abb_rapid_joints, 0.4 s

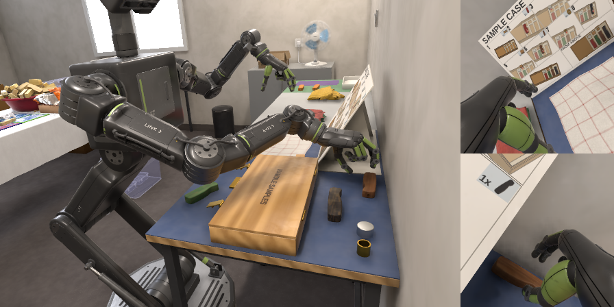R joints 62 -1 -68 67 -3 -69 71, 664 62 65, 44 -1 -90, 90 -5 44, 46, tips 15 16 124, 24 77 126, 6 78 125, -10 40 66, -21 39 60. L joints -13 67 50 120 76 -95 12, 351 463 198, 0 0 -100, -100 0 0, 96, tips 15 12 123, 23 -106 124, 6 -106 125, -10 -40 67, -21 -39 60. Torso joints 334. Base. Camera 634 -781 446, -35 86 -37, 93 35 -9
T_ROB_R: MoveAbsJ [61.7,-1.3,-67.5,66.6,-2.7,-69.1,70.7], vmax, fine, tool0;
T_ROB_R: g_MoveTo 46.3;
T_ROB_R: Set_thumb [15.0,16.1,124.3];
T_ROB_R: Set_index [24.0,77.2,125.6];
T_ROB_R: Set_middle [6.3,77.5,125.2];
T_ROB_R: Set_ring [-10.1,39.9,66.0];
T_ROB_R: Set_little [-20.9,38.8,59.7];
T_ROB_L: MoveAbsJ [-12.9,67.0,50.0,120.2,76.3,-95.4,11.8], vmax, fine, tool0;
T_ROB_L: g_MoveTo 96.0;
T_ROB_L: Set_thumb [15.1,12.3,123.0];
T_ROB_L: Set_index [23.2,-105.5,124.3];
T_ROB_L: Set_middle [5.9,-106.2,125.3];
T_ROB_L: Set_ring [-10.1,-40.3,66.7];
T_ROB_L: Set_little [-21.1,-38.9,59.7];
Set_torso [334.1];
Set_base [0.0,0.0,0.0];

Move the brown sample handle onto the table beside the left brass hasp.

T_ROB_R: MoveAbsJ [65.4,-4.1,-76.0,55.5,0.9,-61.9,77.7], vmax, fine, tool0;
T_ROB_R: Set_thumb [14.6,16.5,124.3];
T_ROB_R: Set_index [23.9,76.5,125.6];
T_ROB_R: Set_middle [6.3,76.7,125.2];
T_ROB_R: Set_ring [-10.2,39.9,65.9];
T_ROB_R: Set_little [-21.2,39.3,59.5];
T_ROB_L: Set_thumb [15.0,12.0,123.1];
T_ROB_L: Set_index [23.1,-105.6,124.2];
T_ROB_L: Set_ring [-10.1,-40.4,66.4];
T_ROB_L: Set_little [-20.8,-38.9,59.7];
Set_base [0.0,-0.1,0.0];
